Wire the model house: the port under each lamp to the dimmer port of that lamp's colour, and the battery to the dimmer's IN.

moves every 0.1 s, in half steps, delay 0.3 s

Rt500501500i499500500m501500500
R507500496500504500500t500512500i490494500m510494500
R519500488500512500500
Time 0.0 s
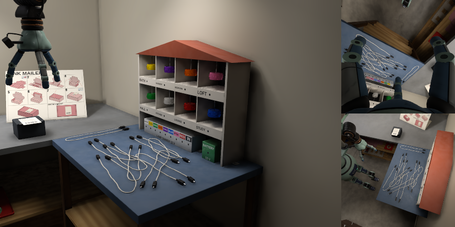C514 R398532479500600500438500579142t500418647i571541647m429541647e361436407

R534502478499522499500t500510499i491495499m509495499
R550502466497532497500t500507499i491495499m509495499
R562502455497542497500t500506500i490495500m510495500
R568502444497548497500t500505500i490494500m510494500
R567502437497548497500t500506500i489494500m511494500
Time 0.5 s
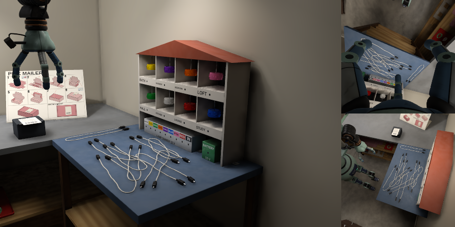C514 R405532474500600499451501587119t500432646i558534647m442534647e361436407

R566502432497550497500t500507500i490494500m510494500
R561502431496550496500t500508500i490494500m510494500
R557500429496548496500t500508500i490494500m510494500
R550500427496546496500t500509500i490494500m510494500
R544500430496544496500t500509500i490494500m510494500
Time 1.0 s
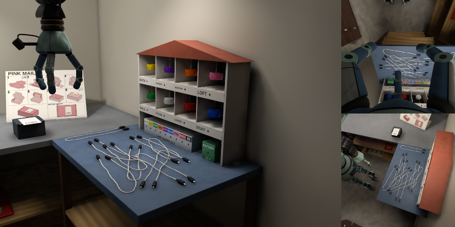C514 R423533457501600497496503600088t500442647i543525647m457525647e361436407

R532498444497536497500t500511500i490494500m510494500
R522498461497524497500t500512500i490494500m511494500
R512500478497514497500t500512500i489494500m511494500
Rt500512500i489494500m511494500
Rt500512500i495497500m505497500
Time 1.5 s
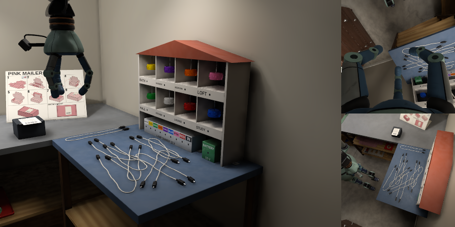C514 R433533441502600494531505595055t500458647i528516647m472516647e361436407

Rt500512500i495497500m505497500
Rt500512500
Rt500510496i484491493m516491493
Rt500504500i499499500m501499500
Rt500512495i485491492m514491492 B502502500
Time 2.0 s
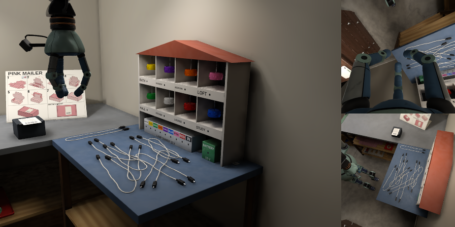C514 R434533440503600494533505594027t500477647i518511647m482510647e361436407

Rt500521489i478487483m522487483 B505507499
Rt500497502i506503503m494504503 B511513499
R498500504m489508506 B516520498
B520525498
B524530497
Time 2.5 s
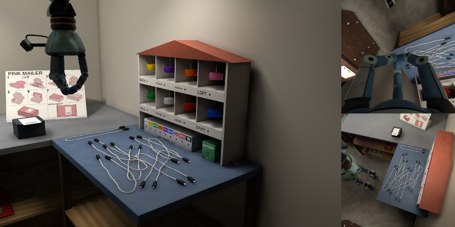C514 R434533443503600494534505594000t500490642i506502641m494502641e361436410

Ri502502500 B526532497
B527533497
B527533497
B527533496
B525531497
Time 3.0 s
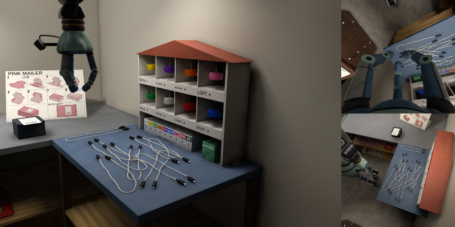C514 R435533463502600494535505594022t500481647i516509647m484509647e362436431

B521526498
B517521498
B512515498
B507509499
hold
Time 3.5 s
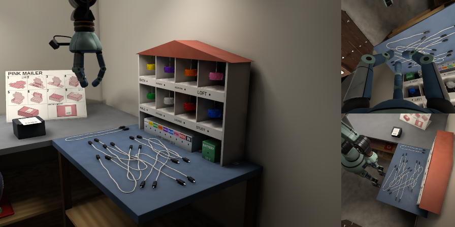C514 R436533483502600493536505593022t500481647i517510646m484509647e362436451

hold
hold
hold
hold
hold
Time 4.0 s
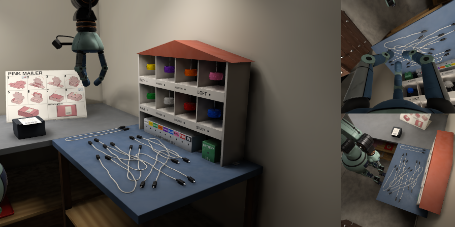C514 R436533484502600494536505593022t500481647i517510646m484509647e362436454

hold
E499501
E486510
E462528
E439545
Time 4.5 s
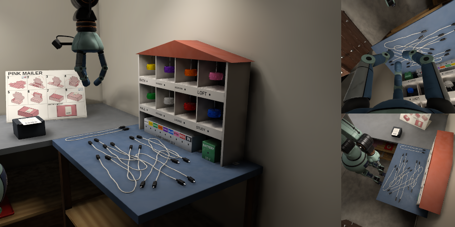C514 R436533485502600493536505593022t500481647i517510646m484509647e362436454

E431550
E446539
hold
hold
hold
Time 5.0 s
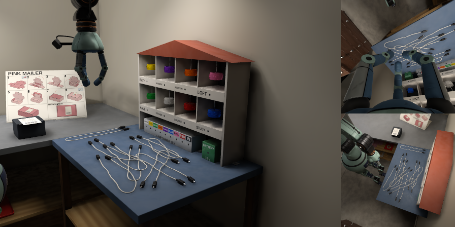C514 R436533485502600493536505593022t500481647i517510646m484509647e362436454

hold
hold
hold
R516516509510516499500
R532536520522534496500
R545550526536552492500
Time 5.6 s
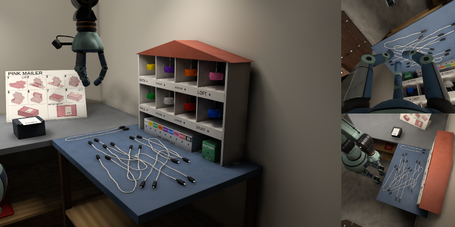C514 R436533485502600493536505593022t500481647i517510646m484509647e362436454

R549556531544570490500
R548554528545578488500
R547552527542580486500
R543552526538580489500
R540548526533578489500
